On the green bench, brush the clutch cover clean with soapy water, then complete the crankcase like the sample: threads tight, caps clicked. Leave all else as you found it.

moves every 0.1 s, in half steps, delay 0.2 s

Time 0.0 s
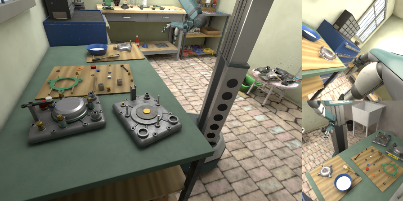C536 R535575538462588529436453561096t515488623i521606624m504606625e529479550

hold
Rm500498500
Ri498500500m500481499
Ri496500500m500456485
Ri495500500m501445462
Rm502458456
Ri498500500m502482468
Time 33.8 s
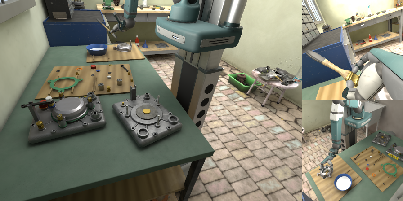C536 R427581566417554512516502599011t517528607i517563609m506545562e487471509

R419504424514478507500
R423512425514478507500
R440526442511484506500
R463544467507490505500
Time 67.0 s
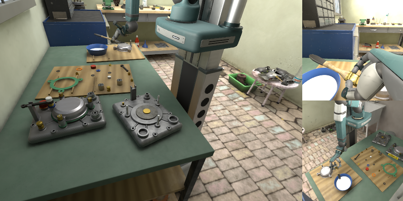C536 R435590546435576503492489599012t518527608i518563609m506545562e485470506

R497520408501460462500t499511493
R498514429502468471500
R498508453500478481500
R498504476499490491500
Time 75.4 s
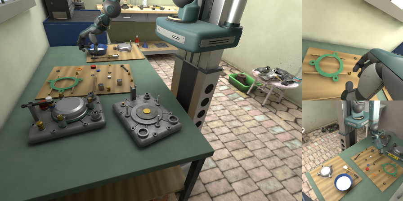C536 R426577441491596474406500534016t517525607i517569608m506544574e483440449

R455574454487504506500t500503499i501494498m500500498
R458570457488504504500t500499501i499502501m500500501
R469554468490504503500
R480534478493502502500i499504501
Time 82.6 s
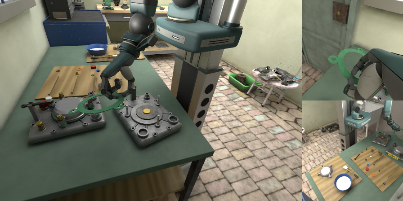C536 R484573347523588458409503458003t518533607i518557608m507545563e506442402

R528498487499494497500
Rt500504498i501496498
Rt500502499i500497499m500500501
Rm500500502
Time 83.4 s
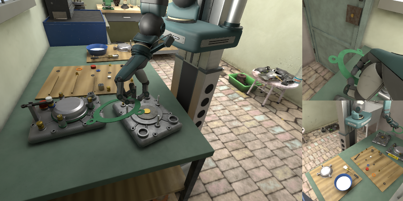C536 R493573342527587459413504451003t518533607i518558608m507544565e512442399

hold
hold
R499500502 B498500498
B494500492
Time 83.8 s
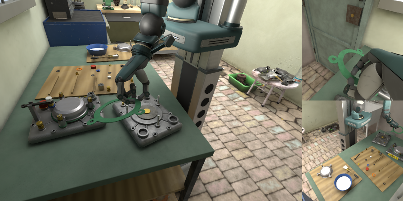C536 R494573343527587459413504450003t518533607i518558608m507544566e512442399

B488500482
B481500471
B475501461
B468501452
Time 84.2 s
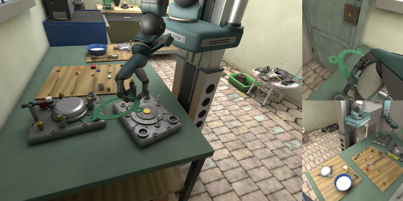C536 R493573346526587458412504453003t518533607i518558608m507544566e512442401

R499500502 B463502445
B458502438
R499498502 B454503431
B450503426
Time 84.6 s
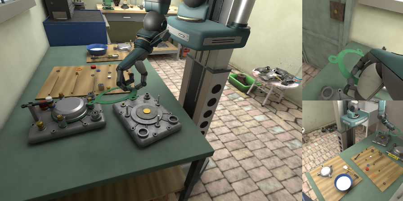C536 R490573361520587455406504467003t518533607i518558608m507544566e517442412

R499498502500500500500 B447504422
B445504419
B443505416
B443505416
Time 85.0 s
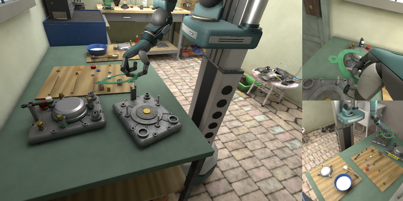C536 R490573384509587452401504488003t518533607i518558608m507544566e527442427

B444505416
B444505418
B446504421
B448504426
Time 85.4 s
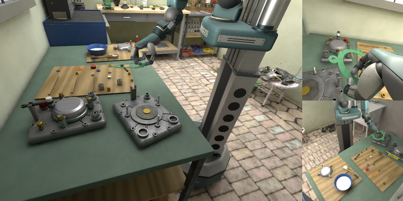C536 R496573409497587451401504512003t518533607i518558608m507544566e543442442

B452504429
B456503434
B461503443
B466502451
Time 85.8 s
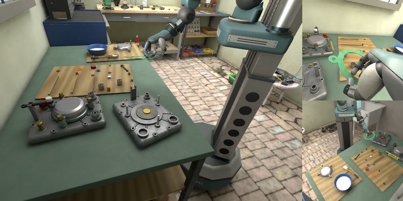C536 R507573429487587453406504534003t518533607i518558608m507544566e560442452

R501502498 B472502459
B478502468
R498500499 B484501476
B491501487
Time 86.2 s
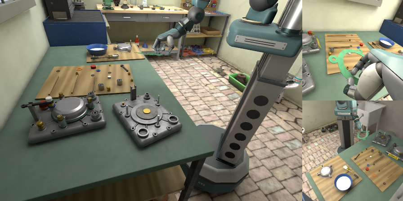C536 R517573440480587455411504546003t518533607i518558608m507544566e573442456

R498500499
hold
hold
hold
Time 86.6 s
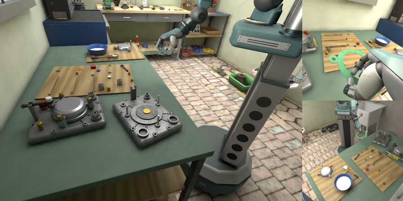C536 R519573442479587455413504549003t518533607i518558608m507544566e577442456

hold
hold
R500500500
hold
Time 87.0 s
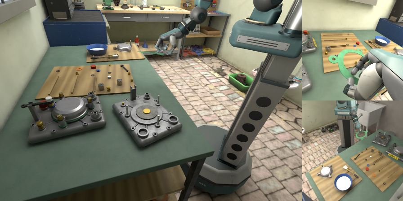C536 R519573443479587456413504549003t518533607i518558608m507544566e576442456

hold
R497502484500496500500
R493504466500492500500
R487508436500484500500
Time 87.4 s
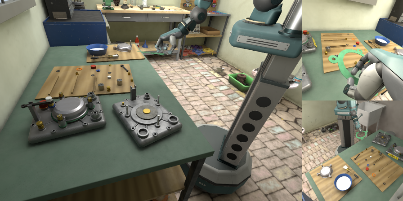C536 R519573443479587455413504549003t518533607i518558608m507544566e576442456

R482510413500480500500
R478510396500478500500
R477512392498478499500t500503498i501497498m500500501
R482510390500478500500i501496498m500501500
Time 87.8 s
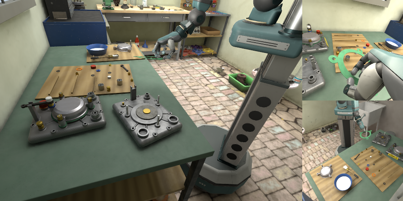C536 R516575429485587453408504538003t518533607i518558608m507544566e575444451

R489512388500476500500t500504498m500501499
R498510387500478500500i501495497m500501498
R506510388498478499500t500505498i501494497m500500498
R510510389497478501500t500505497m500500498
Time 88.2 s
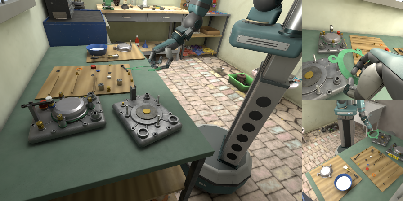C536 R512577406493587452403505523003t518533607i519558608m507545565e573448440

R510510389499478502500
R510512391500480500500
R509514399498482499500
R508522431498488499500
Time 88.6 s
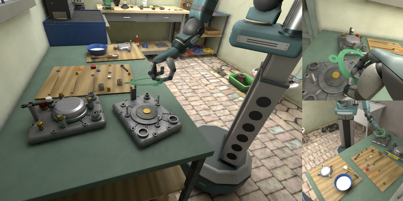C536 R514579384500587451400505507003t518533607i519558608m507545563e573453429

R506528466
R504520489
R501508498t500503498i501496497
Rt499502499i500497498m500500501
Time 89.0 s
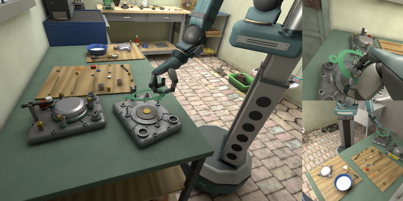C536 R515584371504587451400505500003t518533606i519558608m507545563e573458422

Rm500500502
hold
Rm500499502
hold
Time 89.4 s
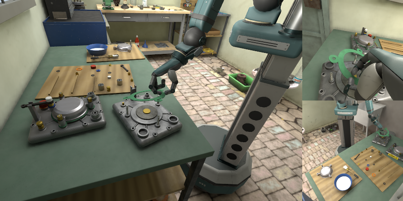C536 R515585371504587451400505501003t518534607i518558608m507545564e573459421

hold
hold
R499504502508496496500
R497510501514494490500
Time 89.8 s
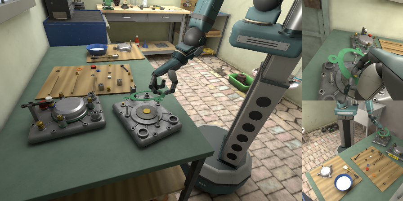C536 R515585371504587451400505501002t517534607i518558608m507544566e573459421

R496514501516494486500
R496514499515494488500
R498508499509494493500
hold
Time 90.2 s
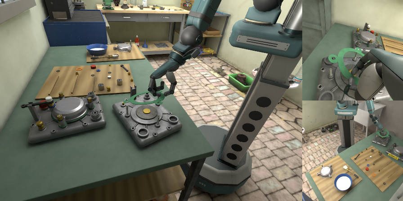C536 R515587372512590459401512498002t517534607i518558608m507544566e572460421

hold
R499498502500500500500
hold
R499504502
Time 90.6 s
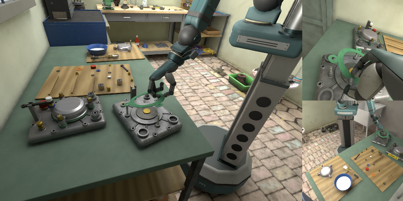C536 R515588372514591462401514496002t517534607i518558608m507544566e572460421

R498510499
R498510499
R498506499
hold
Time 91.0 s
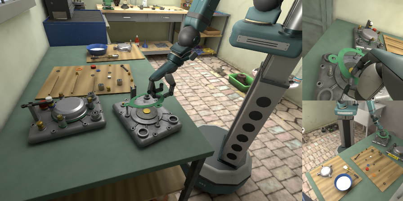C536 R515589372514591462401514496002t517534607i518558608m507544566e572461421

R502502501
R502502501
R499502502
R500502500
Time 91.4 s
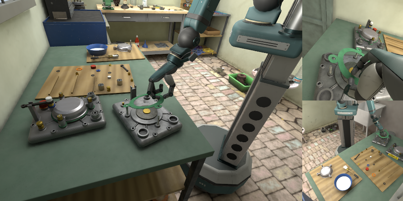C536 R515590372514591462401514496002t517534607i518558608m507544566e571462420

hold
R503504499
R500504500
hold
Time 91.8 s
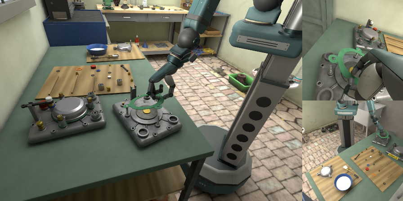C536 R515590371514591462401514496002t517534607i518558608m507544566e571462420

R499500502
hold
hold
R500504500
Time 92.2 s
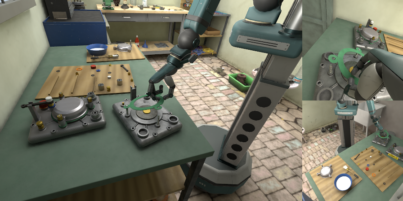C536 R515591372514591462401514496002t517534607i518558608m507544566e571463420

R503506499
R503506497
R501504496t501502499m500500501
R500504500
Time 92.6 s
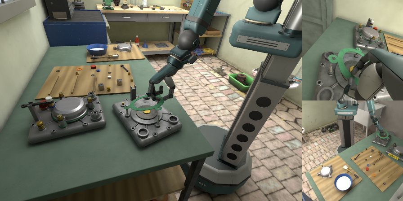C536 R515591371514591462401514496002t517534607i518558608m507544566e571463420

hold
R501502503
R501502498
R500504500
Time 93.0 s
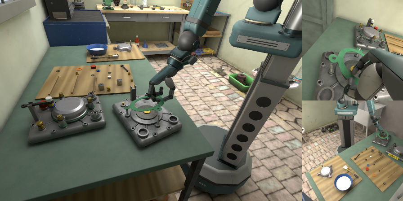C536 R515592371514591462401514496002t518533607i518558608m507544567e570464420

R500504500
R501504503
hold
hold
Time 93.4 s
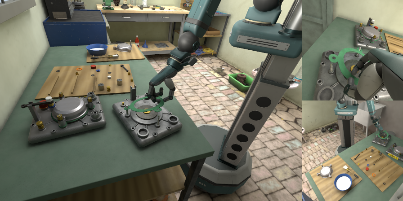C536 R515593371515591461401514496002t518533607i518558608m507544567e570464419

hold
R500506500
R501514498
R503520497
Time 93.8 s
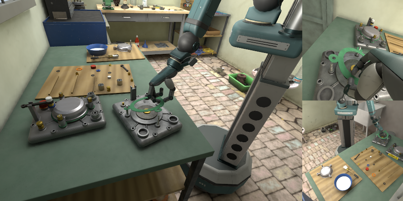C536 R515593371514591462401514496002t518533607i518558608m507544567e570465419

R503522497
R503518499500500500500
R500510500
R500504500
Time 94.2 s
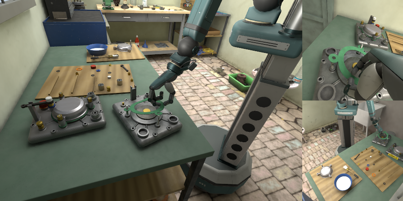C536 R516597371515591461401514496002t518533607i518558608m507544567e569467418

hold
hold
R499502502
R500502500
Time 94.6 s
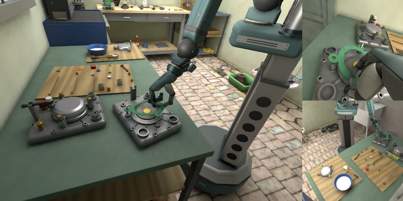C536 R516598371515591461401514496002t518533607i518558608m507544567e568469418

R501502498
R503504499
R502504501
hold
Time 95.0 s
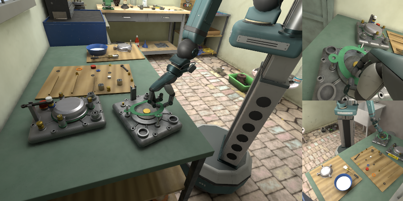C536 R516599371515591461401514496002t518533607i518558608m507544567e568469418

hold
hold
hold
R498498499
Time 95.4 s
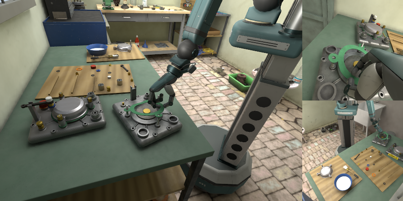C536 R516599371515591461401514496002t518533607i518558608m507544567e568469417

R498496499
R498494499
R499496496
Rt501503498m500501499
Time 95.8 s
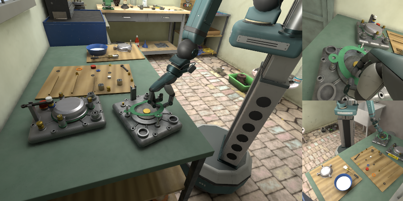C536 R516599371515591461401514496002t518533607i518558608m507544567e568469417

R503500497500498500500
Ri501496498
R502500501500500500500
R497500501m500499501
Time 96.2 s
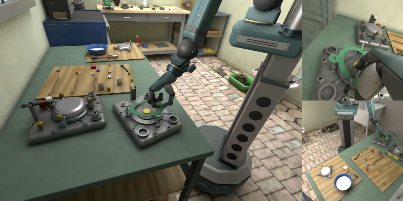C536 R516599370515591462401514495003t518534607i518558608m507545566e568469417

R498500499
R499500497
R501502496
hold
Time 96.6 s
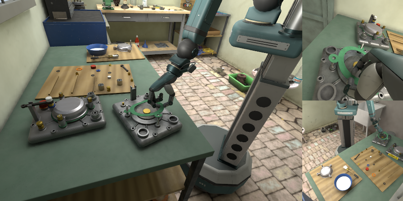C536 R516599370515591462401514496002t518533607i519558608m507544567e568469418

R501502498
R501502498
hold
R500502500
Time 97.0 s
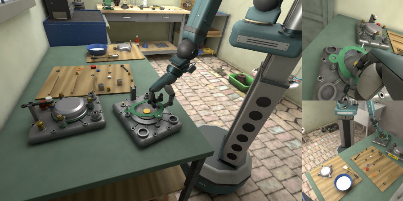C536 R516599370515591461401514496002t518533607i519558608m507544567e568469417

hold
Rt501504498i501495498m500501499
Rm500501498
R500504500m500501497
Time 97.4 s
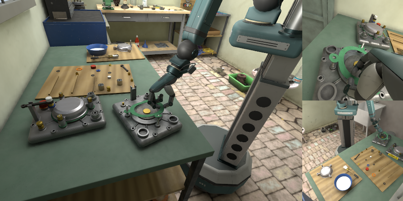C536 R516599370515591462401514496002t518533607i519558608m507544567e568470417

R500510500t501505497i501494497
R499516502
R501518503t500504498i500496498m500500499
R501518503t500502499i500497499m500500501
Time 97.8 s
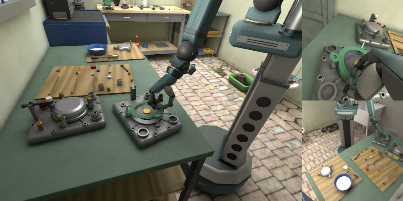C536 R516601370515591462401514496003t518533607i519558608m507545564e568470417

R501514503
R499508502m500499502
Rm500499502
hold
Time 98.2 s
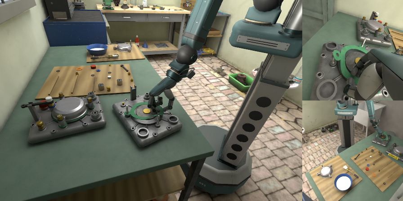C536 R516604371515591462401514496003t518533607i519558608m507545564e567473416

hold
Rt500501499i500499499
Rt500501500i500499500m500500499
Rt500498500i500502500
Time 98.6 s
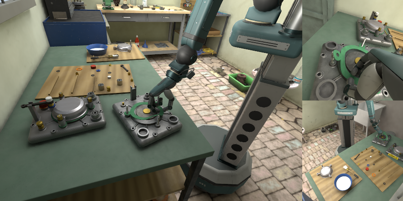C536 R516604371515591462401514496003t518533607i519558608m507544566e567473416

Rt500495500i500505500
Rt500492501i499510500m500500502
Ri499507500m500500505
Rt500499500m500500506
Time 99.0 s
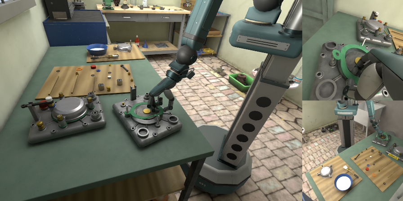C536 R516604371515591462401514496007t518530607i519561608m507544565e567473416

Ri499502500m500500506
Rt499502499
Rm500500503
hold
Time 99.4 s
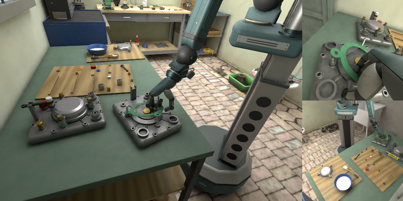C536 R516604371515591462401514496013t518527607i517566607m507544572e567473416

hold
R500494500
R500480500
R500466500
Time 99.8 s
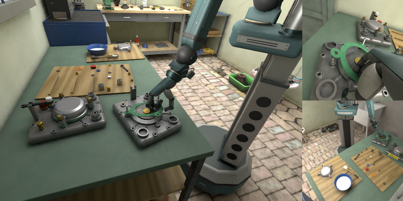C536 R516604371515591462401514496013t517528607i517567607m507544574e567473416

R502454501
R501446509500502500500i500499500
R500438519
R501442526500504500500
